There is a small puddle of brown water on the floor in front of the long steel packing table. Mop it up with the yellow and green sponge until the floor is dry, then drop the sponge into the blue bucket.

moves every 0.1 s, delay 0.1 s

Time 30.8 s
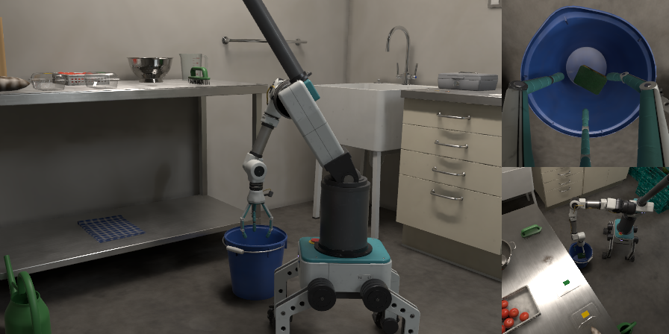C512 R508700803500600499510499401108t500439700i552530700m448530699e537544823

Rt500499500m498501500
hold
R501493498
R501481498
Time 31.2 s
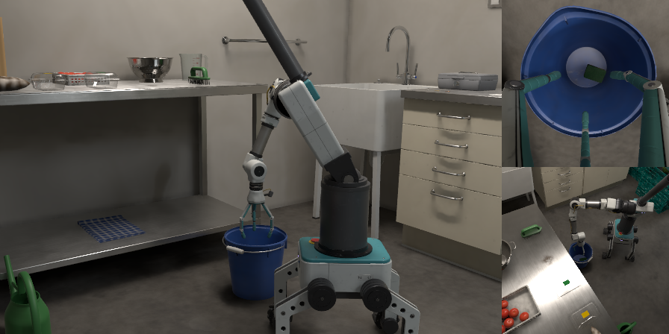C512 R508700803500600499510499401112t500438699i554531699m446531699e537543823

R501465499
R500451500
R500441499
R501437498
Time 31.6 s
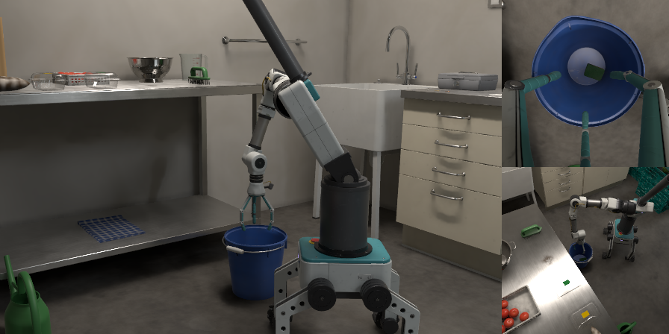C512 R508686803500600499510499401112t500438699i554531699m446531699e529527821

R501441498
R502451498
R501465498
hold
